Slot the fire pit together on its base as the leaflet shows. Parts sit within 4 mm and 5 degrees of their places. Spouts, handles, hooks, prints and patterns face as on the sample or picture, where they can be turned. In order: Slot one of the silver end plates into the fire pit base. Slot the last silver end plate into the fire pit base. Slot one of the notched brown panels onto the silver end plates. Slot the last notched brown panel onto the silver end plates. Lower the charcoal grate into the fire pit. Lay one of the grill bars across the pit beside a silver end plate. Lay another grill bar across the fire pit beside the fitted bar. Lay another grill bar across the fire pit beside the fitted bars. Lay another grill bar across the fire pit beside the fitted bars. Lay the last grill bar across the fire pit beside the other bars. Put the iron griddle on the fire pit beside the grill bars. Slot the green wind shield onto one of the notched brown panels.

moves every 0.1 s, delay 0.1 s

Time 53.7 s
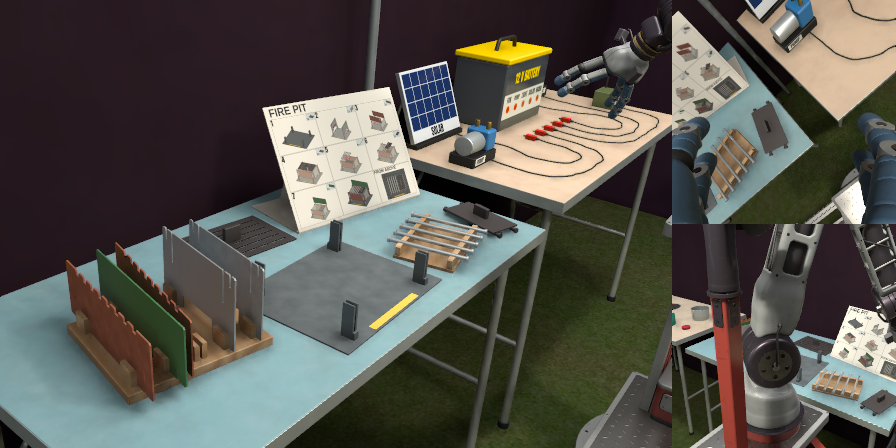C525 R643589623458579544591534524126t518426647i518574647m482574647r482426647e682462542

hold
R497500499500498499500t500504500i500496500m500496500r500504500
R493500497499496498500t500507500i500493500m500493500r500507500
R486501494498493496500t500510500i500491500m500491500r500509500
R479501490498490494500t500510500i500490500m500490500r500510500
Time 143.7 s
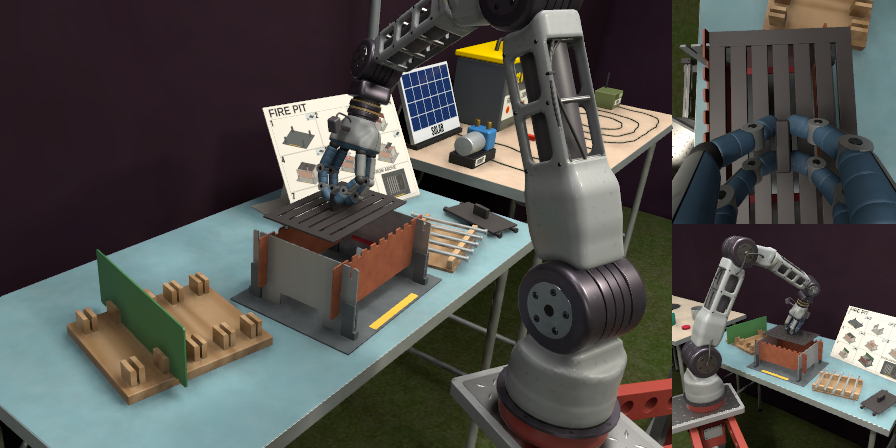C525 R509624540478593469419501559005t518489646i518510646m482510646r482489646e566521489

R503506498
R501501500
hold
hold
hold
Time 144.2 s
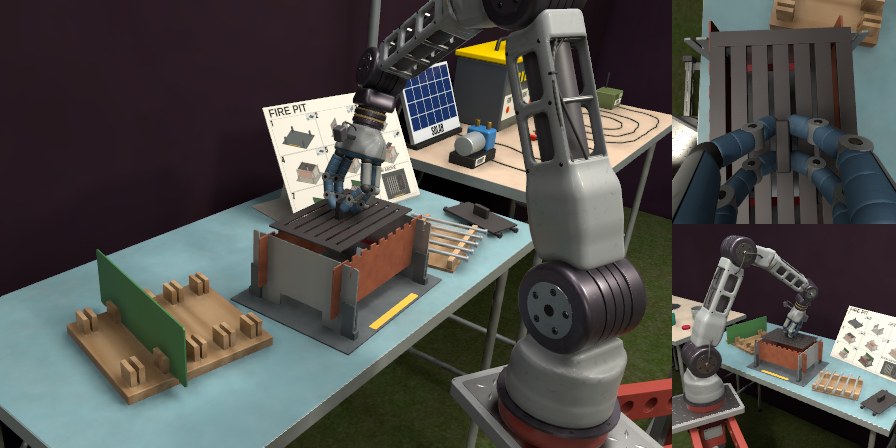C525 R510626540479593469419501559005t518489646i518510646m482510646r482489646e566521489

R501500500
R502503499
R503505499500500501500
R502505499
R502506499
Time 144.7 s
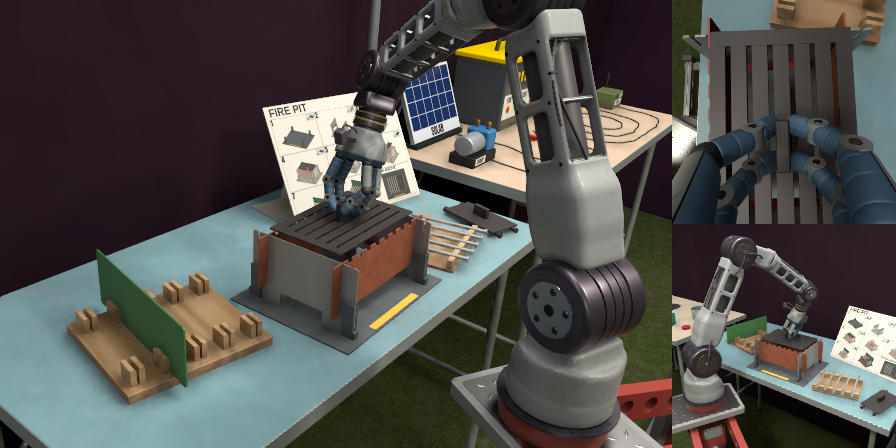C525 R510628539478593469419500559005t518489646i518510646m482510646r482489646e566522489

R501506500
R501506500
R500504500
R500502500
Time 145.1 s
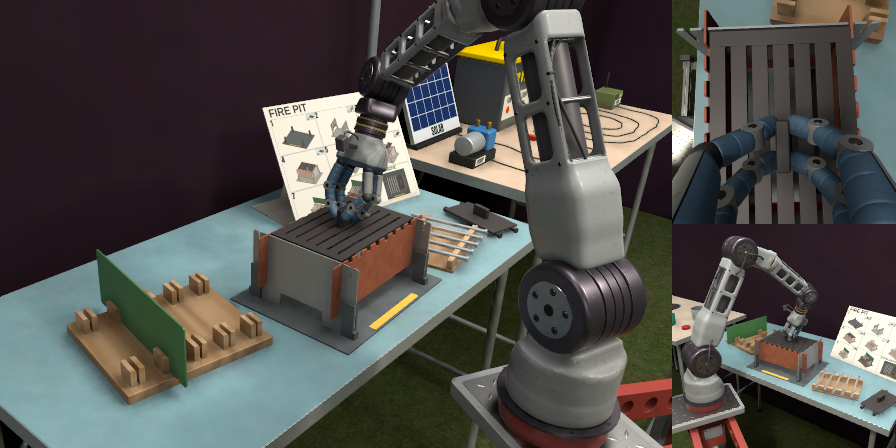C525 R511631539478593469419500559005t518489646i518510646m482510646r482489646e565522490

hold
hold
hold
R500503500
R500509500
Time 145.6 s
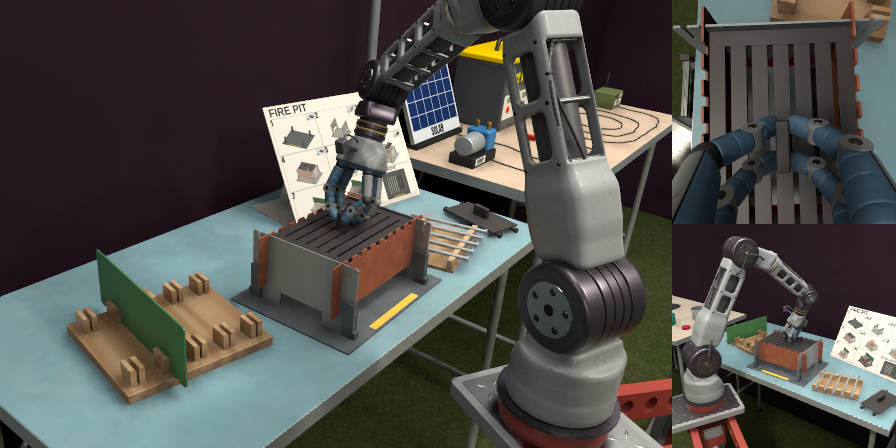C525 R510632539478593469419500559005t518489646i518510646m482510646r482489646e565522490

R500516500
R501520500
R501522500
R500523501
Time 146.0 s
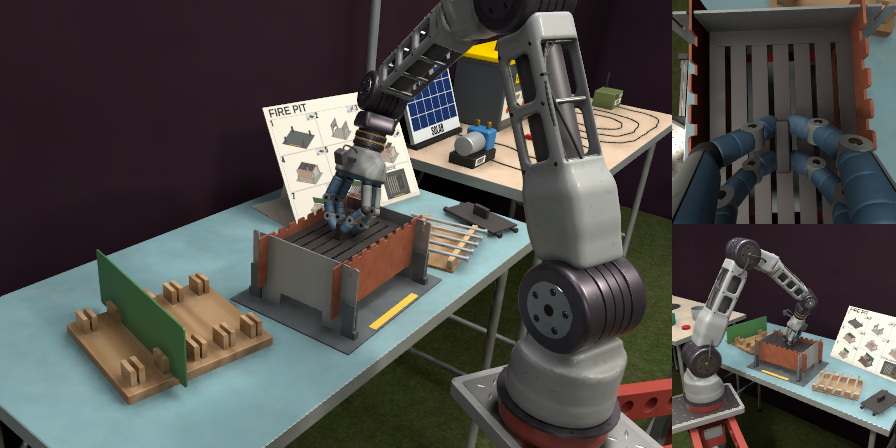C525 R510639539478593469419500559005t518489646i518510646m482510646r482489646e563525494

R500522501
R500521500
R501515500
R500510500
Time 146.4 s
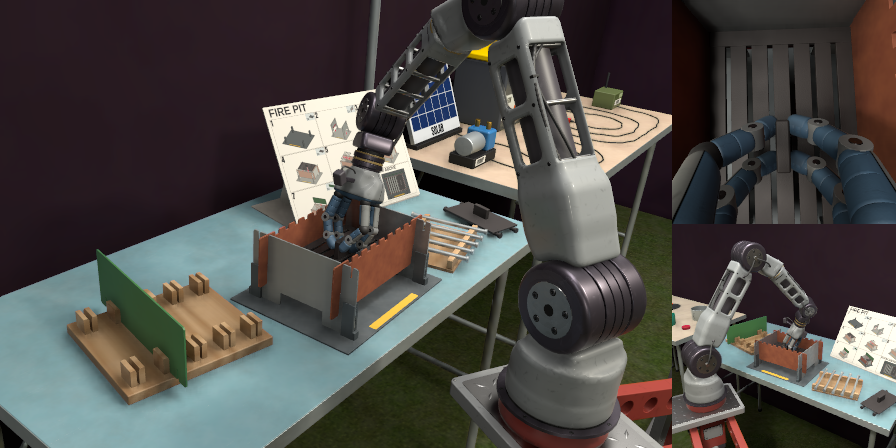C525 R510649539478593469419500558005t518489646i518510646m482510646r482489646e560528498

hold
R500500500
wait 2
R500501500t500515493i500477489m500477488r500522489
Rt500499500i500499500m500499500r500501500
Ri500501500m500501500r500499500
hold
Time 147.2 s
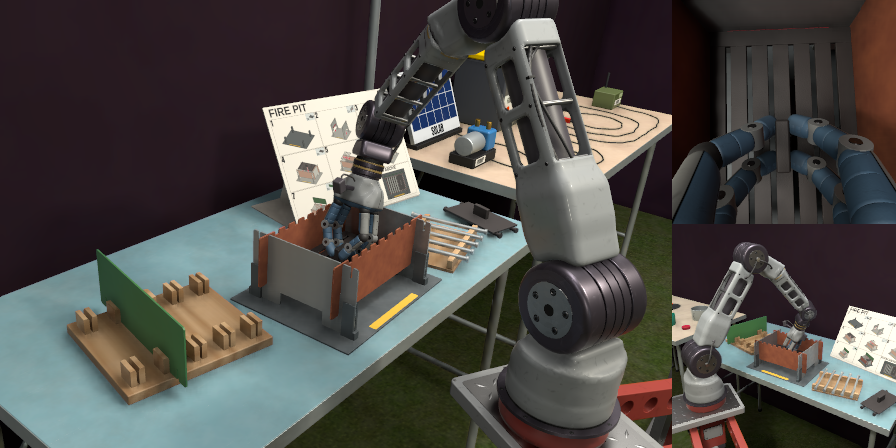C525 R510650539478593469419500559009t518487646i518512647m482512647r482487647e560528499

Rt500500499i500500499
Ri500500499m500500499r500500499
Rt500496500i500504500m500504500r500496500
Rt500493501i500508500m500508500r500493500
R500500500
Rt500498500i500504500m500504500r500497500
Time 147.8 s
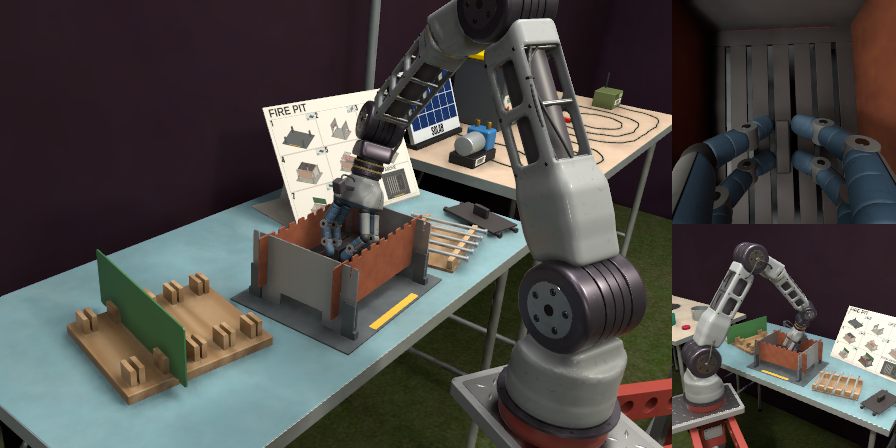C525 R510651539478593469419500559020t518481646i518517646m482517646r482482646e560528499

Rt500501500
Rt500501500
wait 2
R500492500
R500483500
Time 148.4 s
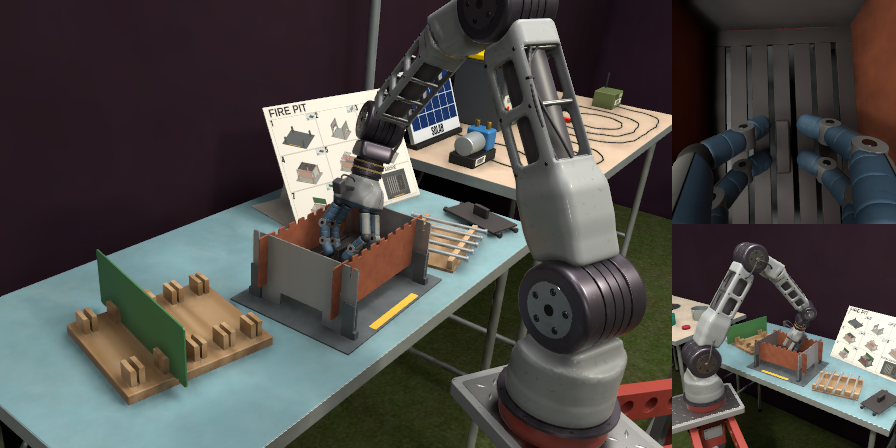C525 R510650539478593469419500559022t518481646i518519646m482520646r482481646e560528499

R500470500
R501462501500501499500
R507460509501505498500
R515467519501510496500
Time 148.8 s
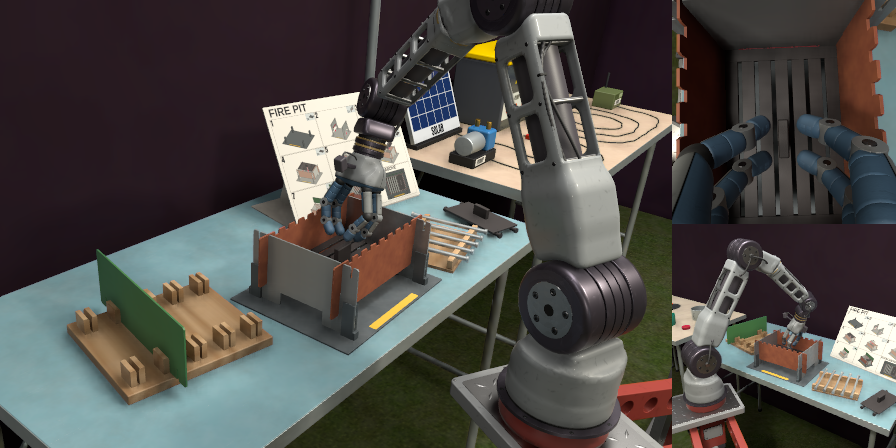C525 R511636540478593470420501561022t518481646i518519646m482520646r482481646e564523492

R521476528500514495500
R524483533500517494500
R526488536500518493500
R527489536500518493500
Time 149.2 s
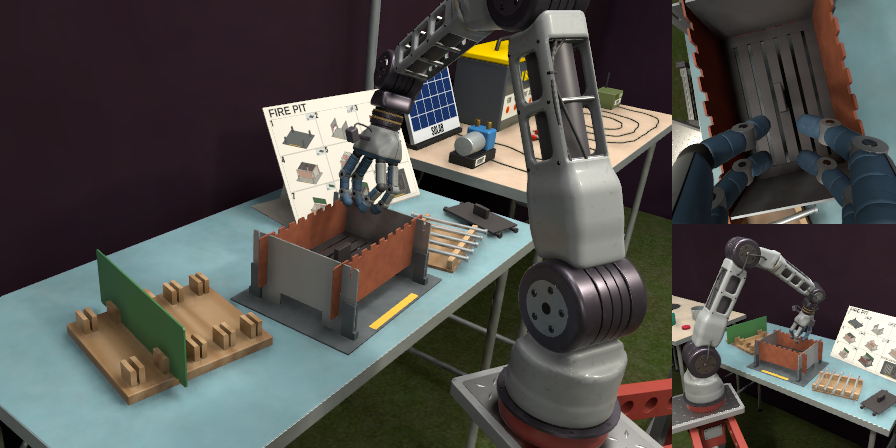C525 R521628553480595475436506577022t518481646i518519646m482520646r482481646e569523493

R527491536499518493500
R527493536499518493500
R526497537499518492500
R526499537498518492500
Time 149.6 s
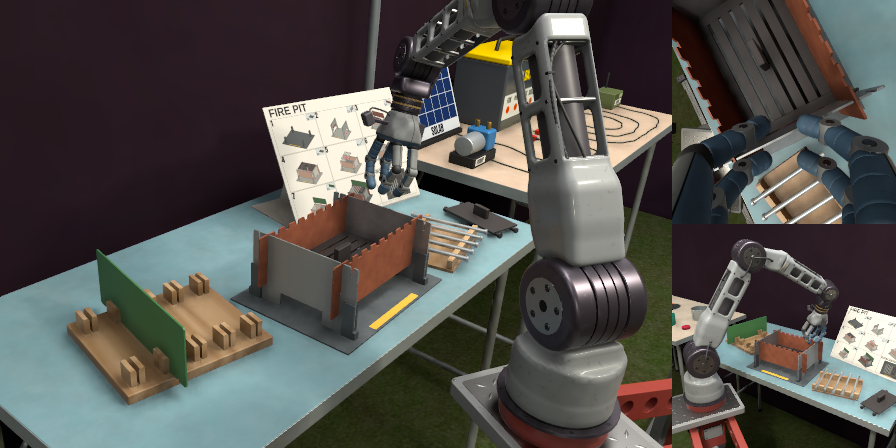C525 R533625567483596478458513590022t518481646i518519646m482520646r482481646e572525500

R526503537498518493500
R527506537497518494500
R527509537497518494500
R528512538496518494500
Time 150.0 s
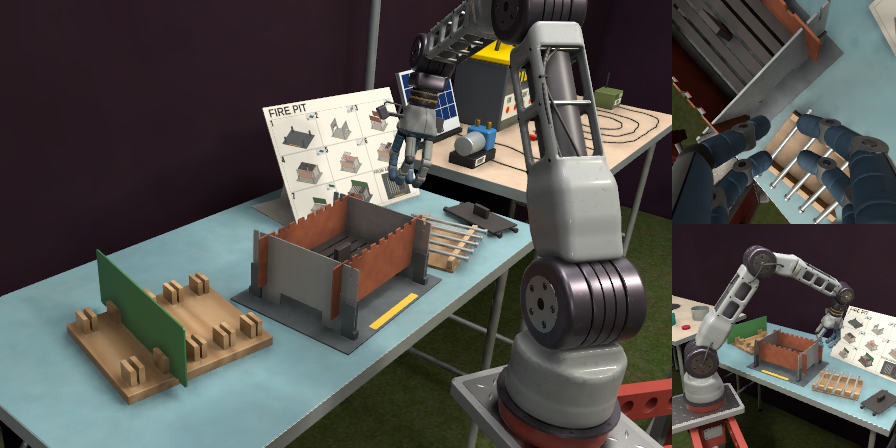C525 R544627582487596477484520597022t518481646i518519646m482520646r482481646e574532511

R528516538496518494500
R528520538496518494500
R527522538495518494500
R528524538495518495500
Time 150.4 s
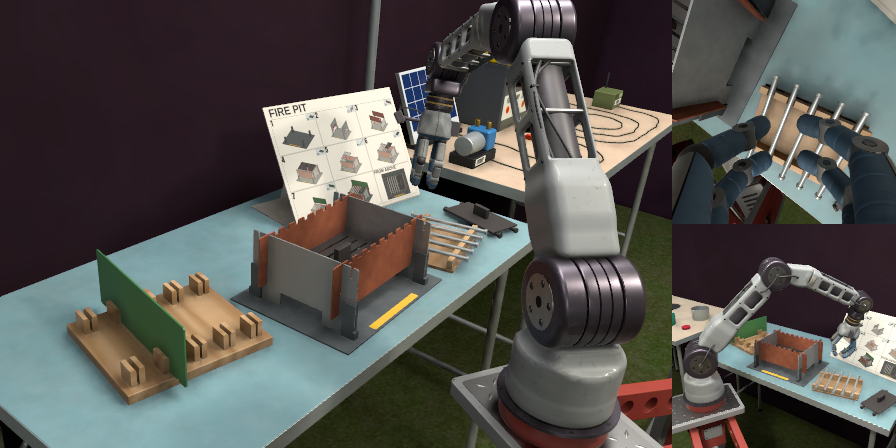C525 R556634597488596474511527596022t518481646i518519646m482520646r482481646e577543525

R527526537495517496500
R525527534495516497500
R521528530496514497500
R518529525496512498500
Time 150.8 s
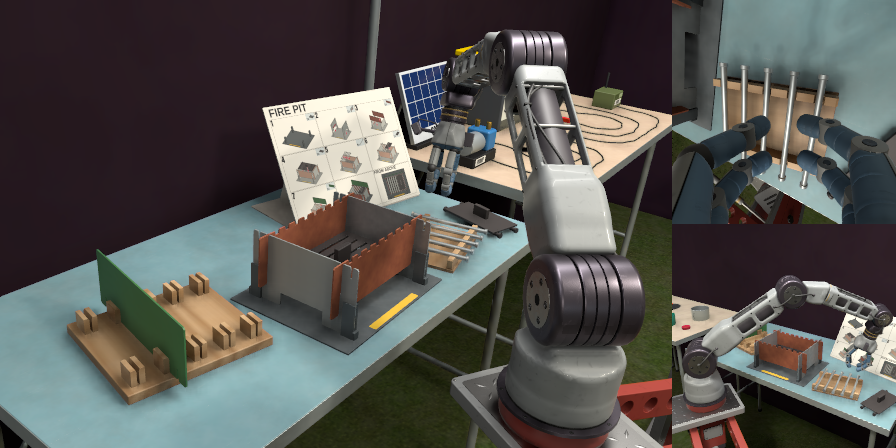C525 R566645610486594470533533588022t518481646i518519646m482520646r482481646e582560539

R512525516498507498500
R506521508499503499500
R501510502
hold
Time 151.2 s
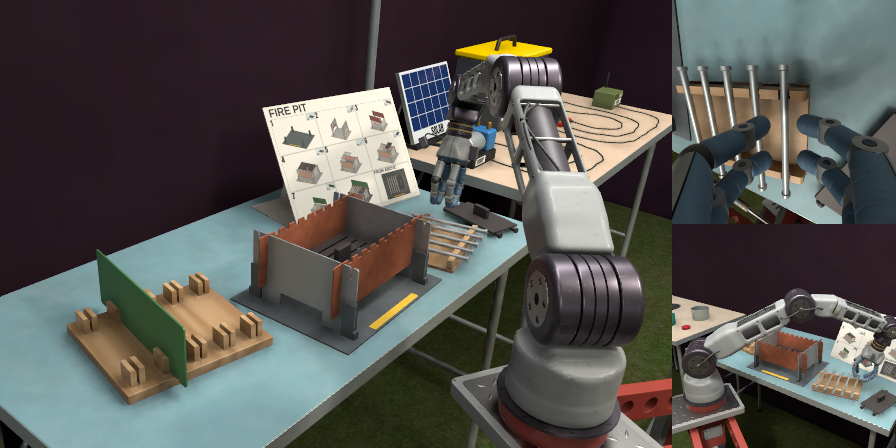C525 R570654615486594468539535585022t518481646i518519646m482520646r482481646e584568544

hold
hold
R500506498t500501500i500499500m500499500r500501500
R499512495500501500500i500498500m500498500r500502500
R498517493t500508497i500488496m500488496r500512496
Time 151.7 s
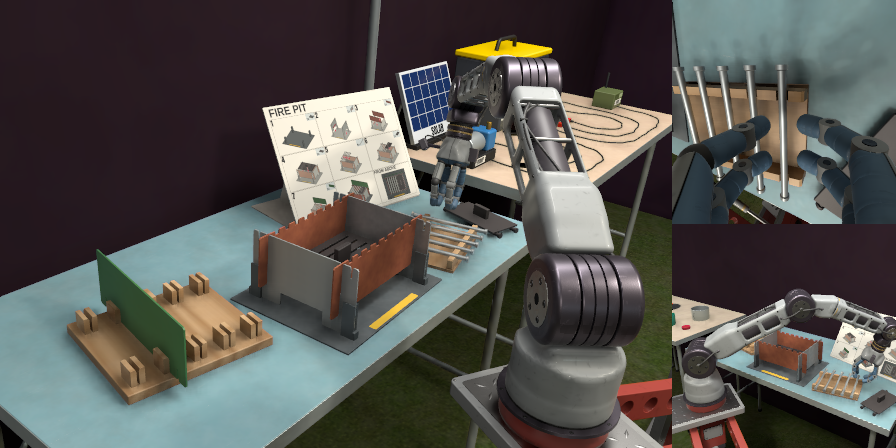C525 R569655614486594468539535585022t518481646i518519646m482519646r482481646e584568544

R498518493t500501500i500499500m500498500r500501500
R498517494t500504499i500494498m500494498r500506498
R498514496t500497502i500504502m500504502r500496502
R499508498
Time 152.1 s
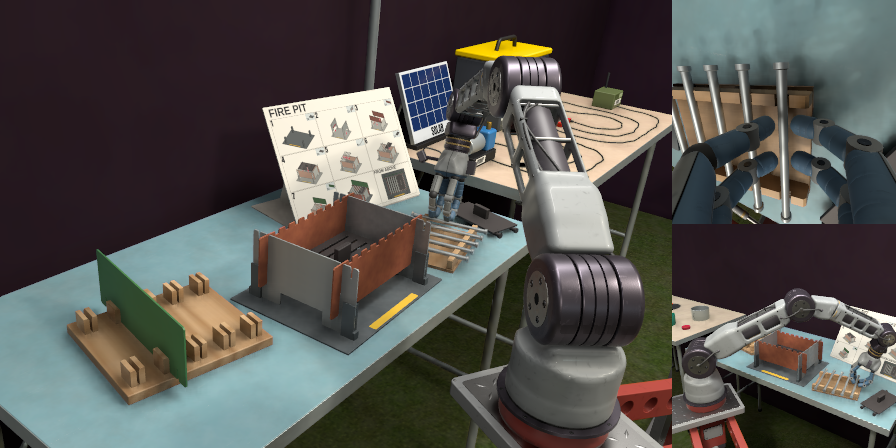C525 R568662611485594468540535585011t518486645i518513645m482513645r482487645e583568544

R500503499i500504502
hold
hold
Rr500499500
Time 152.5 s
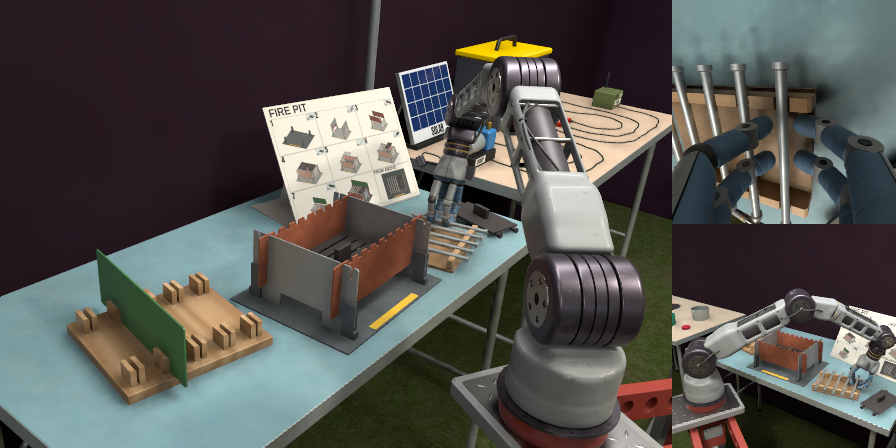C525 R568663611485594469540535585018t518483647i518517647m482517646r482483646e583568544

Rt500504500i500497500m500497500r500503500
Rt500505500i500495500m500496500r500505500
Rt500505500i500495500m500496500
Rt500505500i500495500m500496500r500505500
Rt500505500i500495500m500496500r500505500
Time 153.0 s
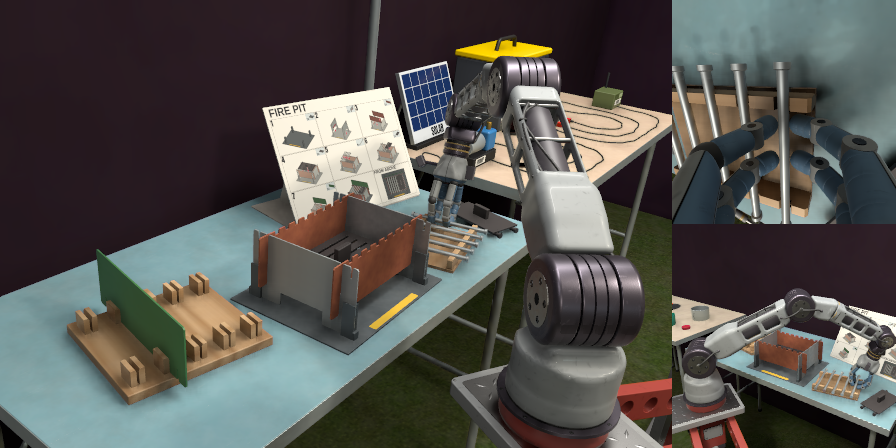C525 R568663611485594469540535585007t518489647i518512647m482512647r482488647e583568544

Rt500501500i500499500m500495500r500505500
Rt500503498i500495497m500496498r500504498
Rt500507496i500489495m500491496r500508496
Rt500511495i500485493m500487494r500513493
Rt500510496i500486494
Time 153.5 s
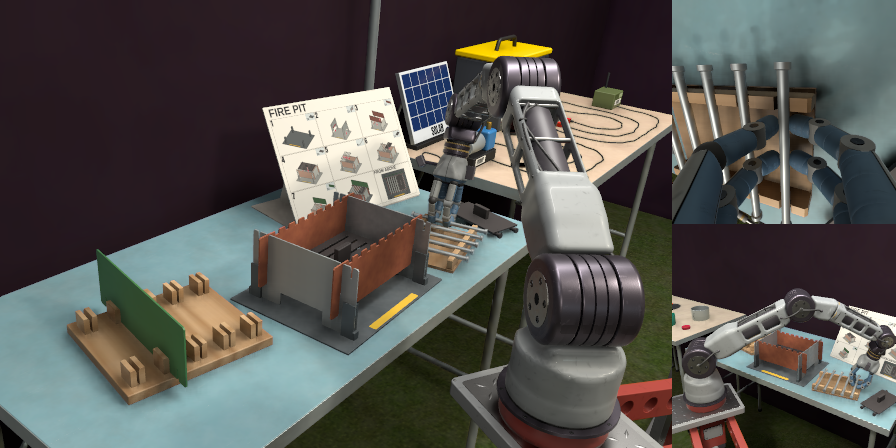C525 R568663611486594469540535585005t518490646i518511646m482511646r482490646e583568544

hold
hold
R500494500r500511495
R499487499
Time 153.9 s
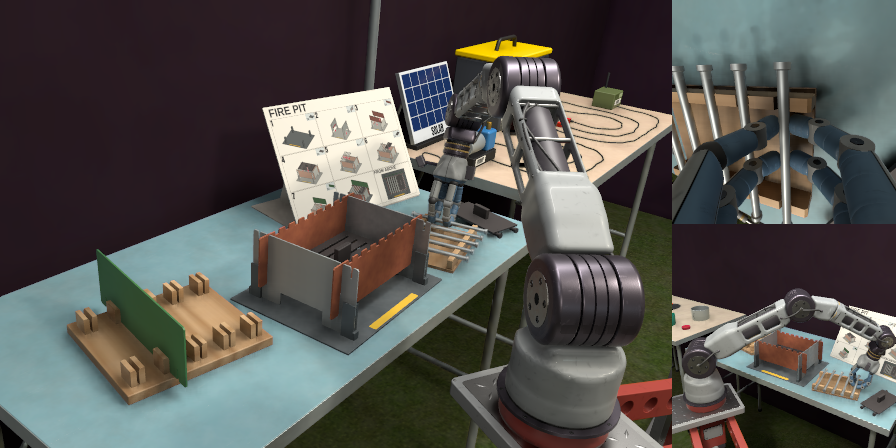C525 R568662611485594468540535585004t518490646i518511646m482511646r482490646e583568543

R497476496
R492468491
R485463481500501500500
R478464473500502500500
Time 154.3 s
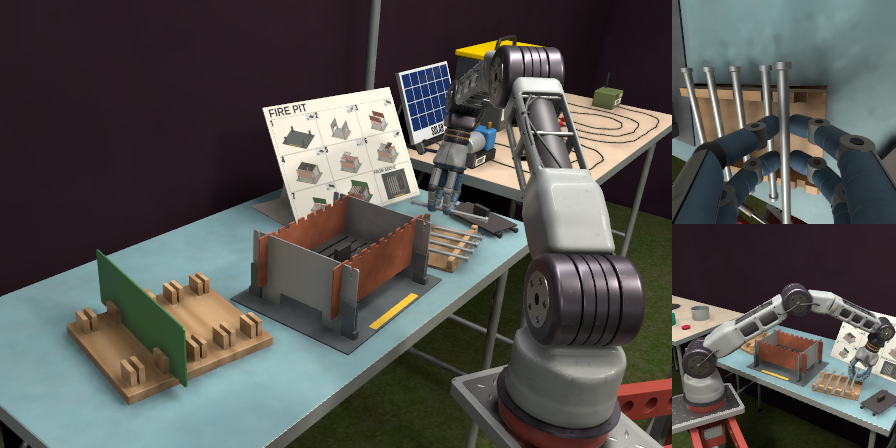C525 R565651607485594469540535585004t518490646i518511646m482511646r482490646e582559538

R473468466500502500500
R470471463499502500500
R468473460499502500500
R468474459500502500500
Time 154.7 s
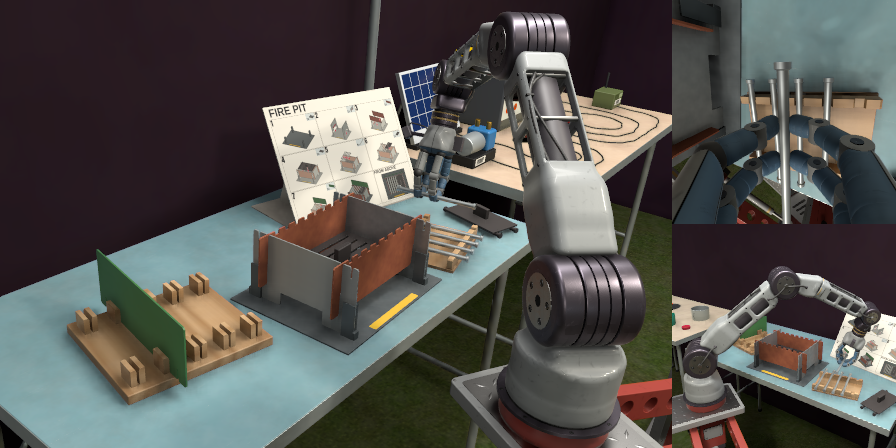C525 R553639593485594469543535583004t518490646i518511646m482511646r482490646e577544526

R467476458500502500500
R466478459500503500500
R466480458
R466483457499502500500
